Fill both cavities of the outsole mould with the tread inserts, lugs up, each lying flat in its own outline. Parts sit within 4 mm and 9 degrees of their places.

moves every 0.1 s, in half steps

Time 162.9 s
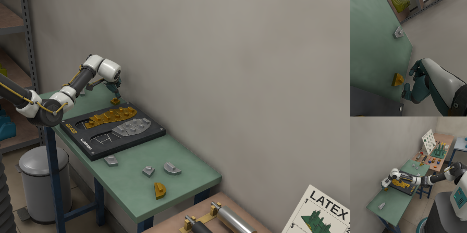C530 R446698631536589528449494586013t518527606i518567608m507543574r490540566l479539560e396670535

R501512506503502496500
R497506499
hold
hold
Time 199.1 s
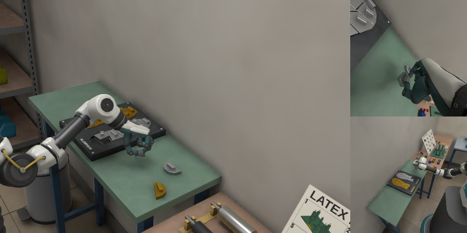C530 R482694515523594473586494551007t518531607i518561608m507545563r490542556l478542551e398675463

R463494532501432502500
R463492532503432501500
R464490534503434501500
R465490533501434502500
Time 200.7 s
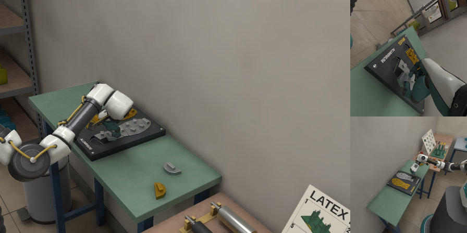C530 R455692542520594528429494570007t518531607i518561608m507545562r490543556l478542551e411663456

R466504525498442501500
R472510520500452500500
R480512513500466500500
R486514508500480500500
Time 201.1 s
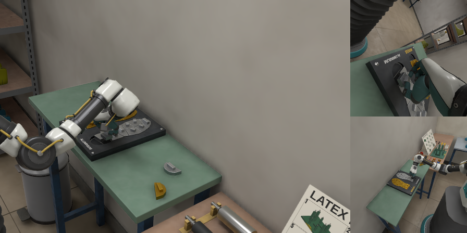C530 R450694546511594532412494548007t518531607i518561608m507545562r490543556l478542550e411665469

R493512504
R496510500
R497504499
hold
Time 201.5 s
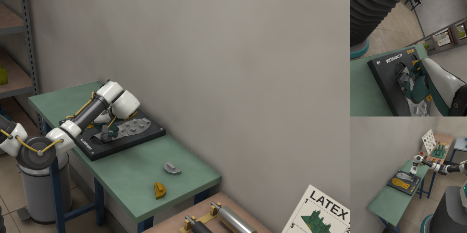C530 R449696546510594532411494545007t518531607i518561608m507545562r490543556l478542550e410666471

hold
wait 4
R497500504489498497500
R497504506479496495500
R496506509482496496500
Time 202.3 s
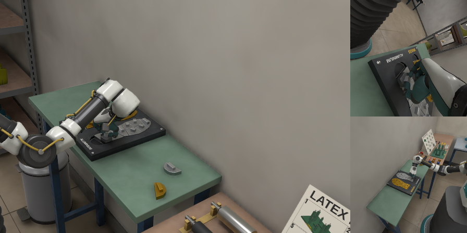C530 R449697547511596527410498544007t517531607i518561608m507545562r490543556l478542550e409666476

R496506505
R497504504
R498500505
R500500504509502504500
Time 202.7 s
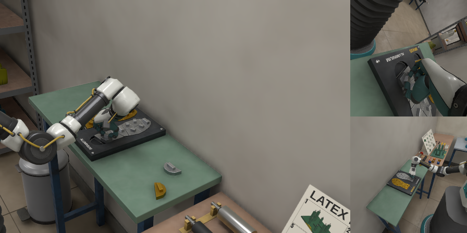C530 R449699548512597523410500543007t517531607i518561608m507545562r490543556l478542550e408666480

R500502500516502509500
R501504493520502512500
R501502493516500512500
R499502494509500509500
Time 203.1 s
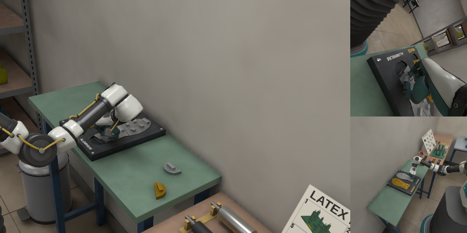C530 R450700548505594534411489544007t517531607i518561608m507545562r490543556l478542550e410665475

hold
hold
R497498499
hold
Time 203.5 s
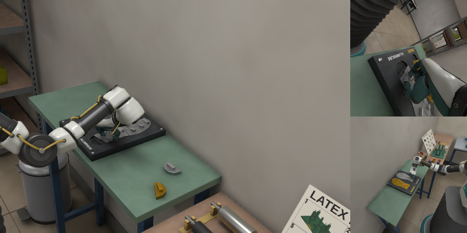C530 R450701548503594535411487543007t517531607i518561608m507545562r490543556l478542550e410665474

hold
R497496499
Rt500504498i501495498
R497494499t501500500i500499500
Rt500498500i500502500
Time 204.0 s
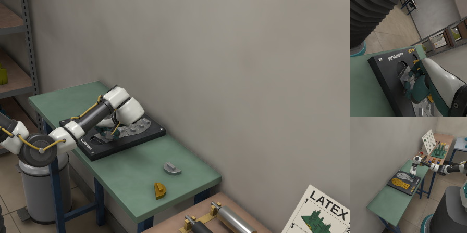C530 R450700548503594535411487543008t518531607i518562609m507545562r490543556l478542550e410665474

R497490499t500495501i500504499
R497486499t499494501i499506499m500499503r500499502l500499501
R499478498t499497499m500499506r500500504l501497503
R503476496500504500500t500500499m500500507r500499504l500498504
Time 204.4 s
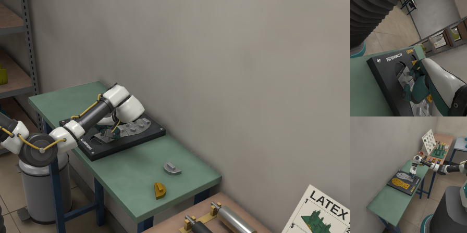C530 R450699547503594535411487543015t517525608i517567608m507544565r490542558l478541552e411665474

R511476494500510500500m500500506l501499506
R523482487496522502500i500499500m500500505r500497504
R537486480495536503500m499499504r500498504l501500504
R548492471493548504500r500499505
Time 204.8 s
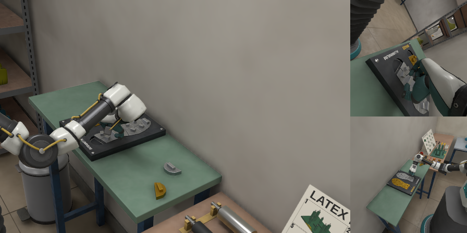C530 R456695544508595531420487559014t517526607i517567608m506543573r490540564l479539558e413663469

R557494466491556505500r500500502
R563496465491562505500m500500501r500500502
R566496466492564507500
R565498464492564507500
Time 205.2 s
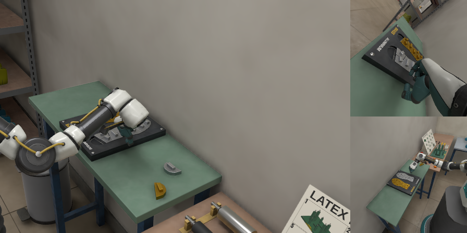C530 R469695537514597521452488587014t517527607i517567608m506543574r490540566l479540559e414660460

R563496465493562508500
R565496464495562507500
R565496464496562509500
R564498463496562509500
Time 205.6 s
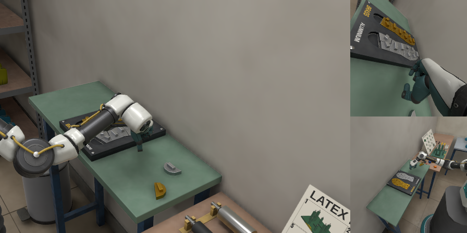C530 R482695530515598511493490599014t517527607i517567608m506543574r490540566l479540559e415658455

R564496463499564510500
R564496463500564509500
R562496464500562509500
R562498464500562509500
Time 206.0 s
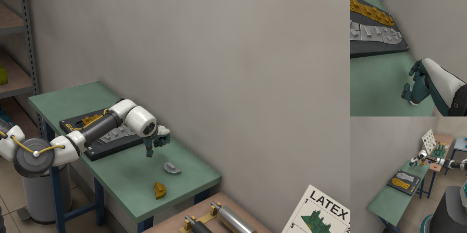C530 R494695523511599506530491595014t517527607i517567608m506543574r490540566l479540559e416656454

R563498465501564511500
R559502466503560510500
R553506468504556507500
R541514475503544505500
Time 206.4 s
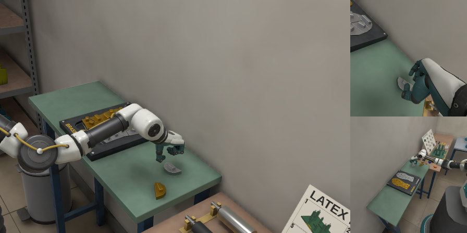C530 R507697515506600504569493572014t517527607i517567608m506543574r490540566l479540559e417656458

R529518482502532504500
R515518490501520502500
R504514495
R497508499
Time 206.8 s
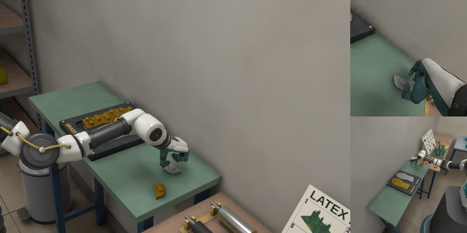C530 R511701513505600505578493563014t517527607i517567608m506543574r490540566l479540559e417657462

R497502499
R496500500
hold
hold
hold
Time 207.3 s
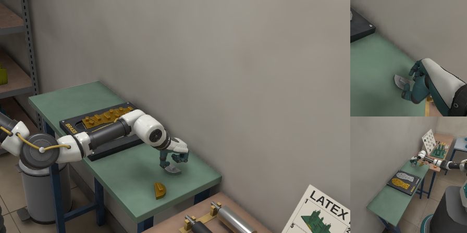C530 R511701513505600504577493563014t517527607i517567608m506543574r490540566l479540559e416658462

R496502500t500505500i501495500
R496510502500498500500
R496518502i501494500
R498516501i500494500
